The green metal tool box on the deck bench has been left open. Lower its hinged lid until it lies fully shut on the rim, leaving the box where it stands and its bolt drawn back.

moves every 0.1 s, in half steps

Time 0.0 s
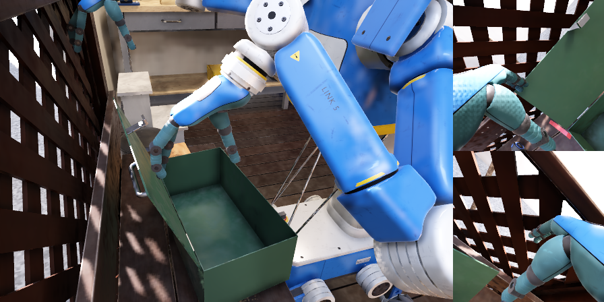C531 R429536426500600500404500473096t515488623i521606624m504606625e472512511 L489563348500600500596500528096t515512623i521394624m504394625e559566309

R503498501t500501500i500499500m500499500 L503498501t500499500i500501500m500501500
R506500498t500512501i500488501m500488500 L500494500t500489501i500512501m500512500
R513504494499498498500t500511501i500486501 L497488499503498501500i500514501e500488492
R523510487497496499500t500514501i500487501m500488500 L495480497506496505500t500486501i500513500m500512500e500480485
R530514482497496499500t500513500i500488500m500488500 L492476494506496506500t500487500i500512500m500512500e500478485
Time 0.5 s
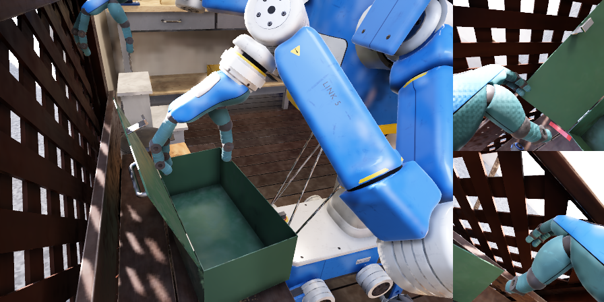C531 R432538424501600499404501471075t515502625i521590626m504593625e472512511 L488561347498600502596501529075t515498624i521410625m504407625e559564307

R534516481497496499500t500512500i500489500m500488500 L489474493506496506500t500487500i500512500m500512500e498480488
R536516480497494497500t500512500i500490500m500488500 L485474492506494506500t500488500i500512500m500512500e496478489
R536516480497494497500t500511500i500490500m500488500 L483476493508494506500t500489500i500506500m500512500e498478488
R535516479497494497500t500505500i500497500m500499500 L481480491508496506500t500497500i500505500m500505500e499482490
R535518479497494497500t501516497i500489498m500495499 L480482489508496506500t500498500i500504500m500505500e501482489
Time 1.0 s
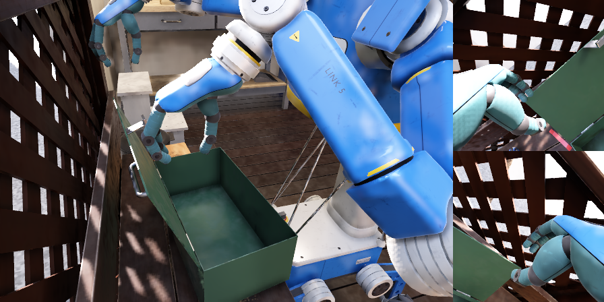C531 R440542419503600497406502467045t515517624i521576626m504579625e471515510 L483556345493599508594503533045t515484624i521424625m504423625e559559304

R535518479497494497500t500500499i500497500m500499500 L478486490506494506500t500497500i500503500e500486492
R536516480497496497500t501512498i500489498m500492499 L476488489506494506500t500491499i500505499m500504499e503484491
R536516480497496497500t499495501i500503500m500498500 L476494489506496506500t500497500i500501500m500501500e506488492
R536516480497494497500i500504500 L476498489508496506500t500492498i500506499m500503499e508494493
R536518480497494497500i500506501 L476502491508494506500t500502500i500498500m500499500
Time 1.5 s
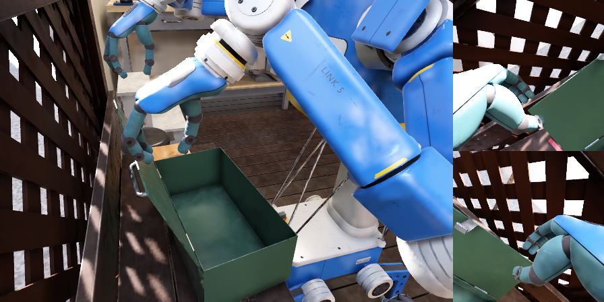C531 R449547414506600495407504462038t515521624i521573625m504574625e471518508 L477555343488598514593506537033t515476624i521429625m504427625e560556302

R536516480497494497500 L476506491506494506500
R536518480 L479512492506496506500i500496501
R534516481497496499500 L482514491506496506500
R530514482497494499500 L487514493506496506500
R523510487 L492512496506496505500
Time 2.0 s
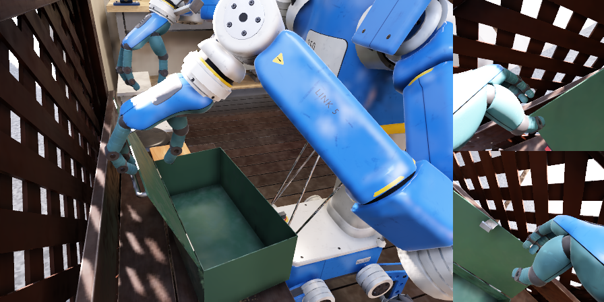C531 R457552409508599493409505458040t515519624i521574625m504574625e470521505 L472558341483597519591508541039t515480624i521425626m504426625e561559304

R518506490499498498500 L493508498
R511502495499498498500 L497504499501498502500
hold
L501498502501500502500
hold
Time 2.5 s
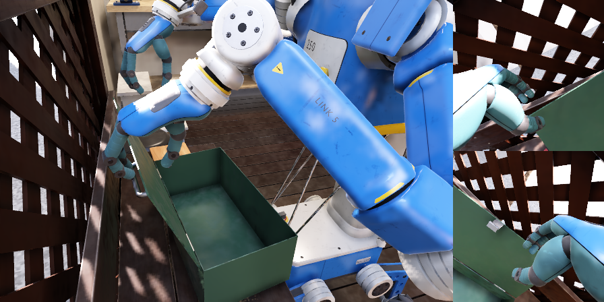C531 R459553408509599493410505457040t515519624i521574625m504574625e469522504 L471559340481596520590509542039t515480624i521425626m504426625e562561304

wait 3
R503496503 L503494503
hold
hold
L503496501
R501496502
hold
hold
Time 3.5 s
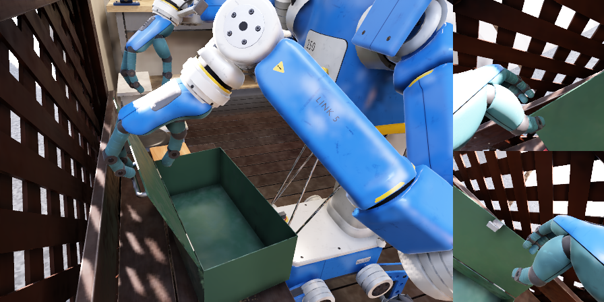C531 R459552408509599493410505457040t515519624i521574625m504574625e469522504 L471559340481596520590509542039t515480624i521425626m504426625e562561304

R503498501
Re501496502 Le501498502
Re501494502 Le505494503
R501498502e501492504 L501498502e508492506
Re503492503 Le512490505
Re503490503 Le514486506
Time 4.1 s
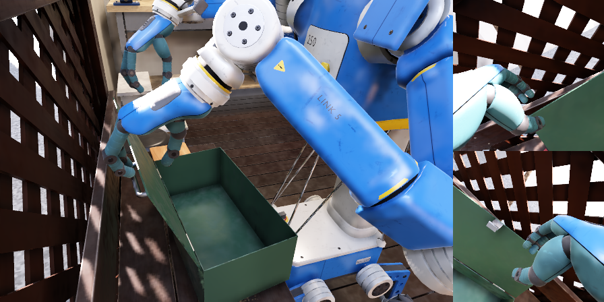C531 R459552408509599493410505457040t515519624i521574625m504574625e470520504 L471559340481596520590509542039t515480624i521425626m504426625e564559305

Re503488503 Le514484506
Re503484503 Le517482507
R503500501e503484503 L503500501e519480509
Re505482503 Le519476509
Re505482503 Le519474509
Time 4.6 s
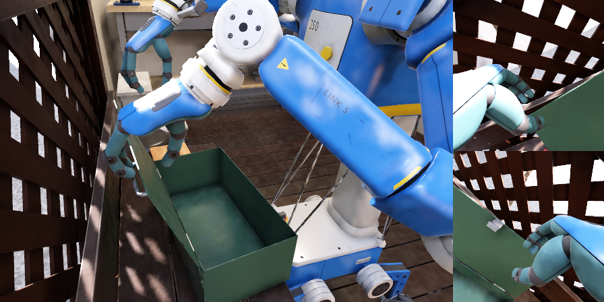C531 R459553408509599493410505457040t515519624i521574625m504574625e470516505 L471559340481596520590509542039t515480624i521425626m504426625e568554307

Re506482505 Le520474511
Re505480503 Le520472511
Re505480503 Le518472511
Re505480503 Le516472512
Re507480502 Le516472512
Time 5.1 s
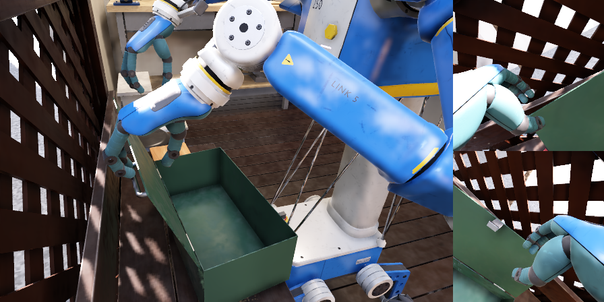C531 R459553408509599493410505457040t515519624i521574625m504574625e472511506 L471559340482596520590509542039t515480624i521425626m504426625e573547309

Re507480502 Le516472512
Re507480502 Le516472512
Re507480502 Le514470512
Re507478502 Le514470512
Re509478501 Le512470513
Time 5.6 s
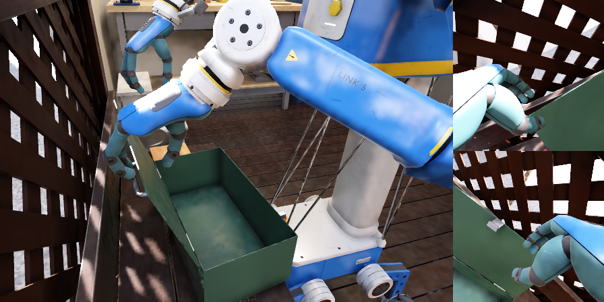C531 R459553408509599493410505457040t515519624i521574625m504574625e473506507 L471559340481596520590509542039t515480624i521425626m504426625e577540312

R501496502e508478500 Le512468513
Re508478500 Le512468513
Re508480500 L501496502e510470512
Re506484500 Le507476508
R503496501e504488499 L503496501e504482507
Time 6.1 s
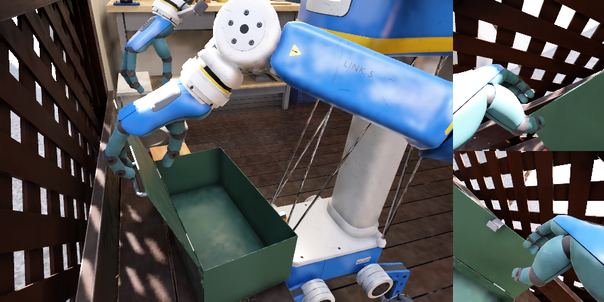C531 R459553408509599493410505457040t515519624i521574625m504574625e475501507 L471559340481596520590509542039t515480624i521425626m504426625e580533315

Re504490499 Le504486505
hold
L501496502
Re500496500 Le499496503
hold
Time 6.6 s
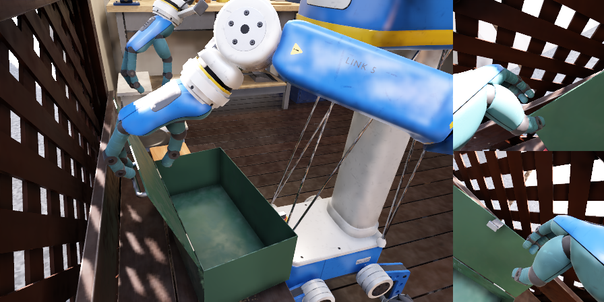C531 R459553408509599493410505457040t515519624i521574625m504574625e476500507 L471559340481596520590509542039t515480624i521425626m504426625e581531316

hold
L503496501
hold
hold
Rt500505500i500495500m500496500 L499526496t500495501i500506500m500504501
L496556495
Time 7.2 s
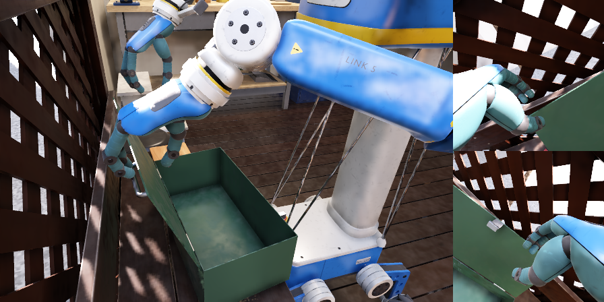C531 R459552408509599493410505457038t515520624i521573625m504574625e476499507 L471560340481596520590509542038t515479624i521427626m504426625e581531316

Ri500495500m500496500 L504570499t500495500i500506500m500505500
Rt500504500i500496500m500496500 L509560503t500494500i500506500m500506500
Rt500501500i500499500m500500501 L513534507t500494500i500506500m500506500
Rt501505499i500497499m500499500 L513510507i500506500m500505500
Rt500501500i500499500 L515492508t500495500i500506500m500506500
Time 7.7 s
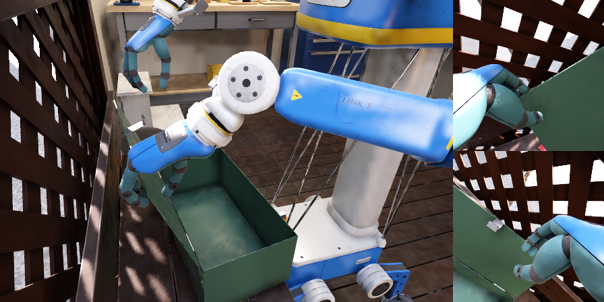C531 R459552408509599493410505457028t515526624i521567625m504569625e476499507 L473573340481596520590509542020t516471625i521437626m504435626e585534320

Rt500504499i500497499m500498499 L520490511t500494500i500506500m500506500
Rt500499500i500501500m500499500 L532488515498498501500i500501500m500506500
Rt500503500i500498500m500498500 L542486520497498503500t499494499i500500499m500506499
Rt500499500i500501500m500501500 L556486526496500508500t499494499m500506499
R502498499t500504500i500498500m500499500 L568486531495500512500m500501500
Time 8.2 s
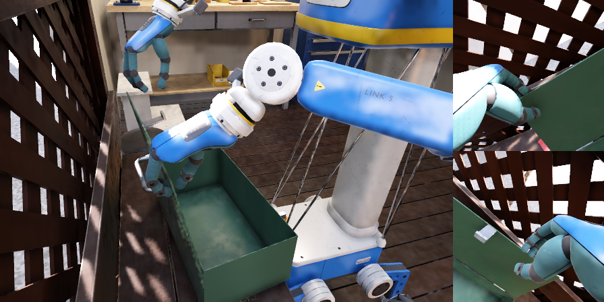C531 R459552408509599493410505457023t515528624i521566625m504567625e476499507 L480571344479596518590511543007t515463624i521439625m504443626e593534322

R505502494501500497500t500498500i500502500m500501500 L576492535495500512500t500496500m500499500
R510510486505500494500t500502500i500499500m500499500 L579498538493500513500t500497500e590496533
R515526474509500489500t500497501i500501501 L577506539493500513500t500497500
R522540464514500483500 L576512537494500514500t500499499i500502499m500503499
R528556456516498476500 L574520536496500514500t501495498i500505499m500505499
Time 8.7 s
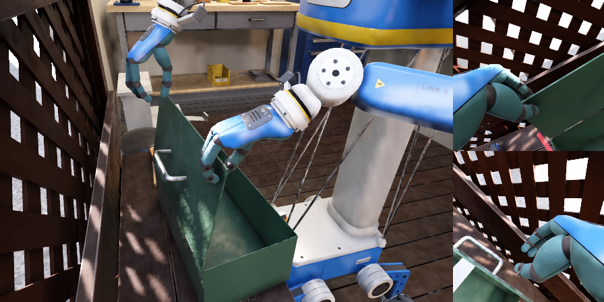C531 R462558403517599498410514458024t515527624i521566626m504567625e474502499 L499571353468594513588523542003t515459624i521439625m504442626e616533332

R532570454519498473500 L573526534493500513500i500504499
R535582458520498471500 L569530533493500513500m500503499
R534584466521498473500 L562532531495502512500
R529582480519498473500 L552532526497502509500
R524574490518498476500e512522450 L542526520496500508500
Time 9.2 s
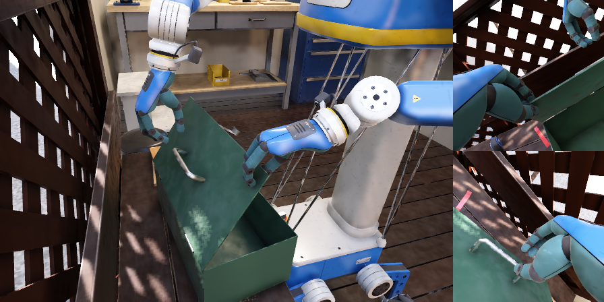C531 R470577395539591515418542461025t515527625i521567626m504567625e476511481 L514579360459591510585534540001t515459624i521443624m504443626e636529350

R518560498513498481500 L530518516
R513544500508498487500 L521512512497500505500
R508524504505500494500 L511504507
hold
hold
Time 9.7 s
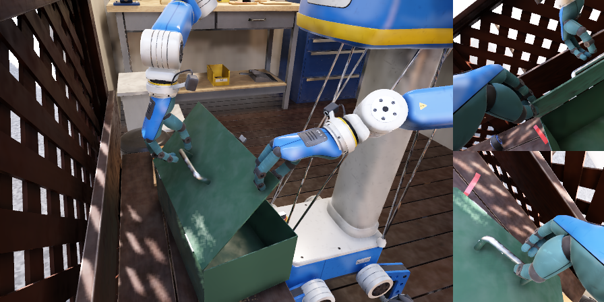C531 R473587395548585523423553464025t515527625i521567626m504567625e477514475 L518582362456589508584538539002t515459624i521443624m504442626e640528359

hold
R508512504t500506500i500494500m500496501
R515528508
R522536510t500506500i500493500m500495500
R520532511t500505500i500493500m500494500
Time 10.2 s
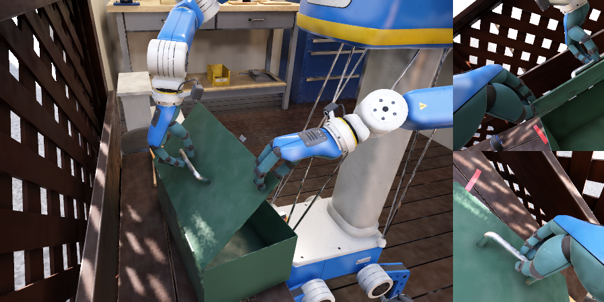C531 R476592396548585522423553464013t515533625i521560626m504562626e479516475 L518582362456590508584538539002t515459624i521443624m504442626e640528359

R513518507t500505500i500493500m500494500
R508506504t500505500i500493500m500494500
Rt500505499i500494499m500494499
Rt500501500i500498499m500494500
Rt500501500i500497499m500497500
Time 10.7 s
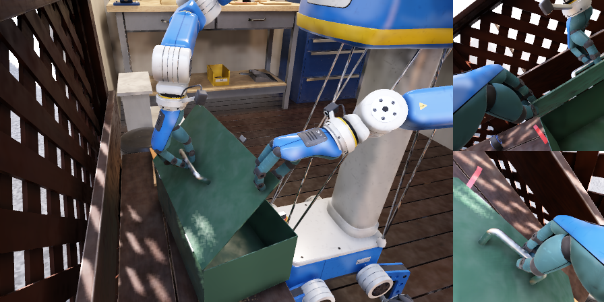C531 R477594396548585522423553464002t515537625i521555626m504554626e480517476 L518582362456590508584538539002t515459624i521443624m504442626e640528359

Rt500506498i499493498m500500499
R501496502t501511496i499489497m500499498
Rt501514495i499487495m500498498
Rm500497498
Rt501512496
Rm500498499
Ri498489496
hold
R501492502
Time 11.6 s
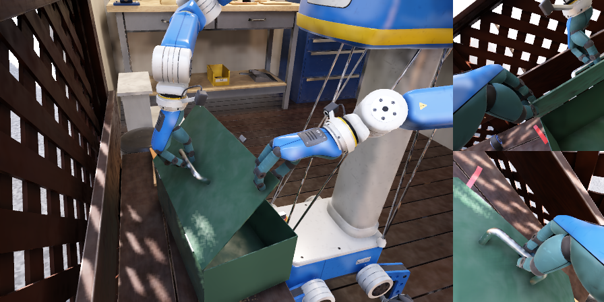C531 R477594396548585522423553464000t515539624i521554626m504553625e480518476 L518582362456590508584538539002t515459624i521443624m504442626e640528359

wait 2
L504496501t501496499
L509492495t500499500m500501500
L523484478t500501500i500499500m500499500
R501494502499500503500 L536476460t500503500i500496500m500497500
R503496503498500507500 L535470443t500505499i500494500m500495499
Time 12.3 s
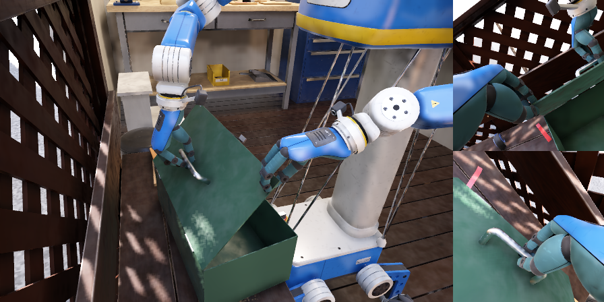C531 R477594396548585522423552464000t515539624i521554626m504553625e480518476 L522580358456590508584537539005t515461624i521442624m504441626e643523356

R511498507495500510500 L525466433t500521500i500482501m500485499e516450438
R521504512491500519500 L509466434t500526499i500479501m500484499e502460432
R528510514487500527500 L497472444t500519500i500486501m500485500e494472439
R535514518485500532500 L489478457e488484454
R535518518482500535500 L489484470e487492466
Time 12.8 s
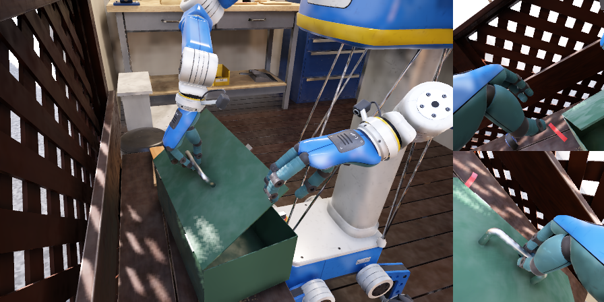C531 R481597398532594515415535461000t515539624i521554626m504553625e482521482 L524574343456590508584537539049t515485624i521421625m504422626e644514342

R535522518482500537500 L493490485e492496482
R533524517483500539500 L499496496500498500500e496500493
R530526516483500539500 Le499500498
R528528514482500537500
R523526512484500534500
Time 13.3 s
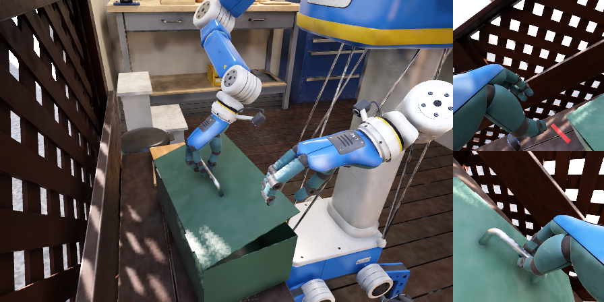C531 R488605401501600501409501458000t515539624i521553626m504553624e491529489 L523573341456590508584537540050t515486624i521421625m504420626e643514339

R520524511485500532500e534530508 L501496502
R515520508487500527500
R513514507489500520500
R508510504494500514500
R506506505495500510500
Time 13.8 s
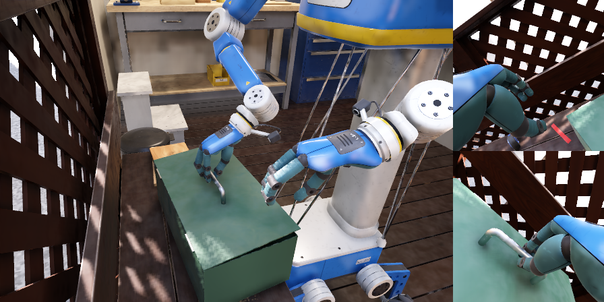C531 R491610403480598491411478460000t515539624i521553626m504553624e498535491 L523573341456590508584537540050t515486624i521421625m504420626e643514339

R505502503496500508500
R503500503497500505500
hold
R503498501499498503500
R503498501
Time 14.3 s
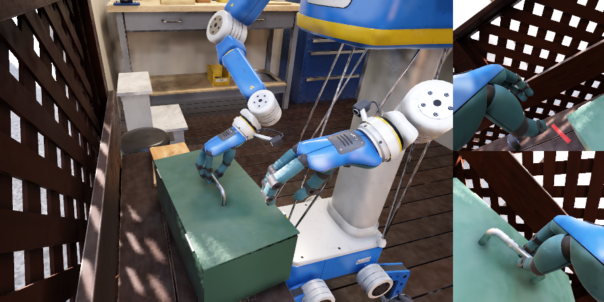C531 R491611403476597489412474460000t515539624i521553626m504553624e499537491 L523573341456590508584537540050t515486624i521421625m504420626e643514339

R503498501499500503500
R503498501
hold
R503496501
R503496501
R503498501t501512496m500499500
hold
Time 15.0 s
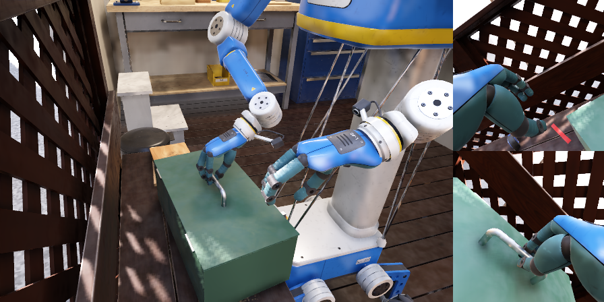C531 R491612403475596488412473460000t515539624i521553626m504553625e500537491 L523573341456590508584537540050t515486624i521421625m504420626e643514339

hold
R503500503
hold
hold
R501502502
hold
Rt501511496m500498498
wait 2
R501498502501500497500t500505498i500494498m501500500
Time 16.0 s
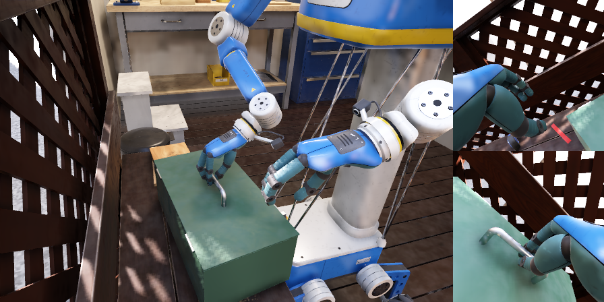C531 R491613403476596488412473460000t515540623i521553626m504551623e500537491 L523573341456590508584537540050t515486624i521421625m504420626e643514339

R501498502503500495500t500499500i500499500m500500501
R501498502503500491500t500498500i500502500m500502501
R500498500505500488500t500496500i500505500m499505500
R498498501507500487500t500489500i500512499m500511500
R498494501507500487500t500479501i499521499m500520501
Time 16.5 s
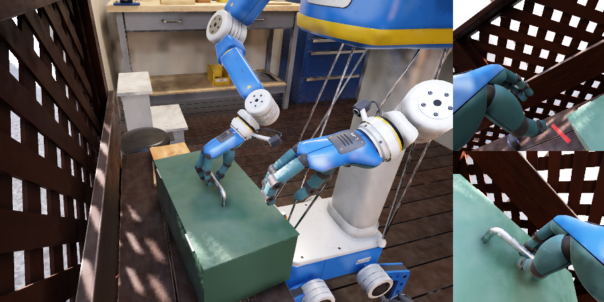C531 R491613403483598492411481459007t515535624i521559626m504557624e499536491 L523573341456590508584537540050t515486624i521421625m504420626e643514339

R499484503t500483501i500518499m500518501e483486499
R501470502502500493500i500510500
R500446506503500495500
R498426513504500492500
R493410523503500491500e463458530
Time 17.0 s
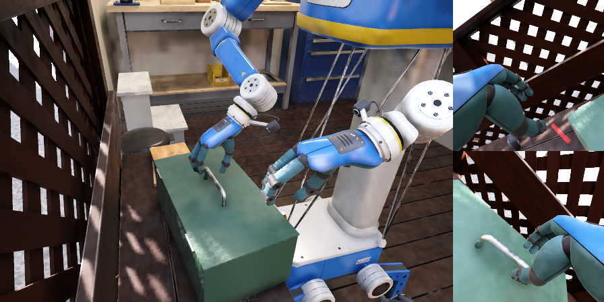C531 R491604404490599495410489459042t515518625i521576626m504575625e494532493 L523573341456590508584537540050t515486624i521421625m504420626e643514339

R485408534505500490500e459450538
R484422536504500492500e466452538
R485446532503500495500
R491470519501500496500
hold
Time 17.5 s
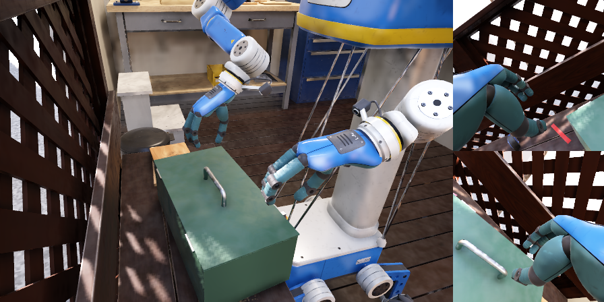C531 R488588411496600498409495459042t515518625i521576626m504575625e487522501 L523573341456590508584537540050t515486624i521421625m504420626e643514339

R501496502
hold
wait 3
R503502501
hold
hold
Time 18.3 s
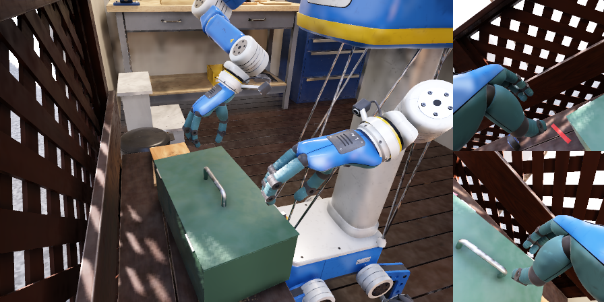C531 R488588411496600498409496459042t515518625i521576626m504575625e488522501 L523573341456590508584537540050t515486624i521421625m504420626e643514339

hold
hold
hold
hold
hold
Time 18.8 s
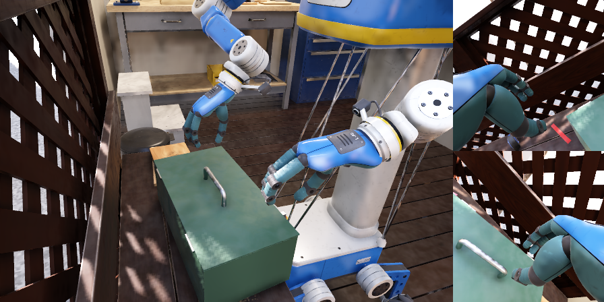C531 R488588411496600498409496459042t515518625i521576626m504575625e488522501 L523573341456590508584537540050t515486624i521421625m504420626e643514339

hold
hold
hold
hold
hold
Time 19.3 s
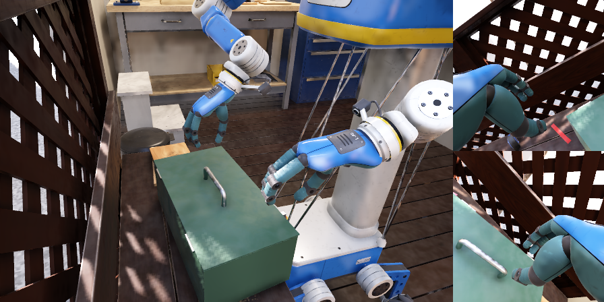C531 R488588411496600498409496459042t515518625i521576626m504575625e488522501 L523573341456590508584537540050t515486624i521421625m504420626e643514339

done
